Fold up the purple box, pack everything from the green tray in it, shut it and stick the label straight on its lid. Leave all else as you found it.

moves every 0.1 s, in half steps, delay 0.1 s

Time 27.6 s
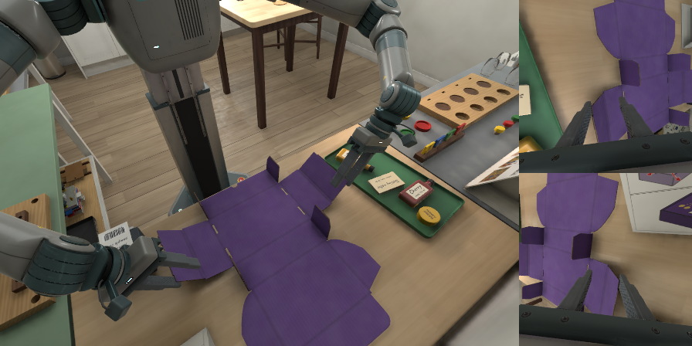C548 R452647306543586526427551455055e347568320 L552647368457586473427449455056e587570469

R573422549494500510500 L425422455506500490500
R587430557489500519500 L411430446511500481500
R599446564483500525500 L399446439515500474500e480468367
R606460568480500530500 L390462434519500469500
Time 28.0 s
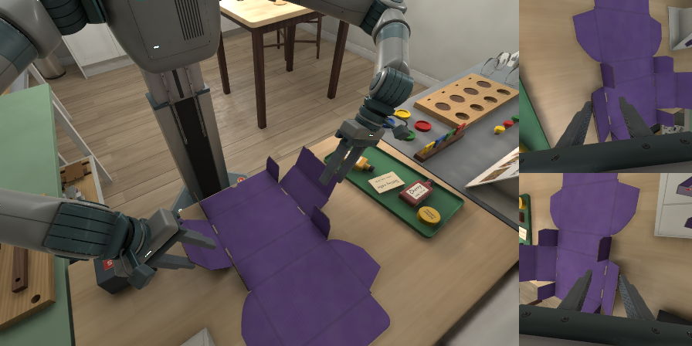C548 R464636313539589524424545453055e353564317 L541636361462589476424455453056e587567461

R609480570479500532500 L387480432520500467500
R599492564479500532500 L399494439520500467500
R545494530482500526500 L457492474517500473500
R480484490486500520500 L523482516512498479500
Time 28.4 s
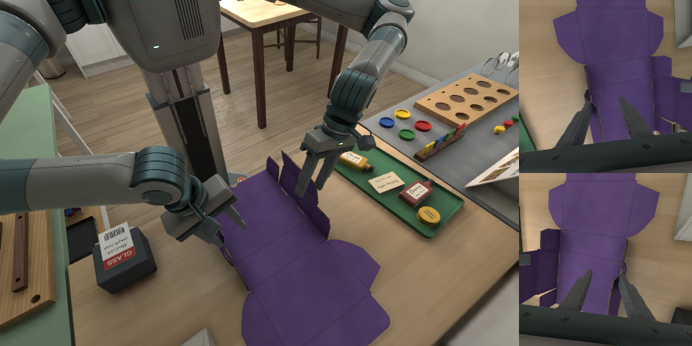C548 R480633323523596514418527449055e376561312 L524633351477596486418473450056e581563438

R430462465492504514500e465458493 L559460545511490490500
R413444466495512509500 L553446551511478502500
R420456501499536509500 L507462535512454514500
R432482539501562510500 L461492514518430525500
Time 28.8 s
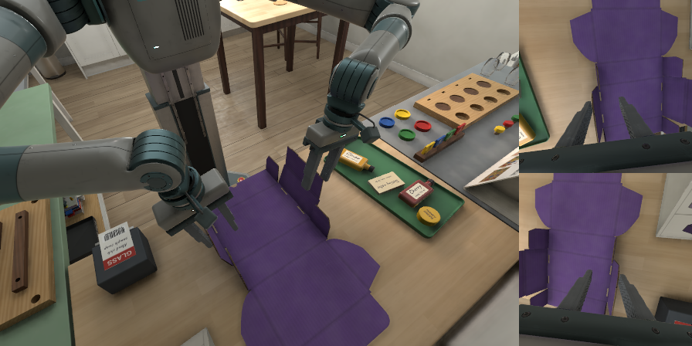C548 R472628319516598509415518451055e377555310 L531628356483598491420481443056e582558436

R443510571502580513500 L423524500521414531500
R450526587503590514500 L406538493522406537500
R452534595504594512500 L400544491522402537500e481558493
R453536598504596512500 L397544492521402538500
